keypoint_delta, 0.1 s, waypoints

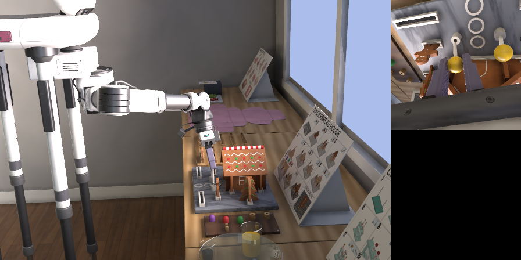R 37 627 1588, 18 95 -26, -3 27 96, 22. Base. Camera 1529, -1 30 95, 100 4 0

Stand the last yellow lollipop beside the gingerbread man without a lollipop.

R500508498499501506499498496 B500499500
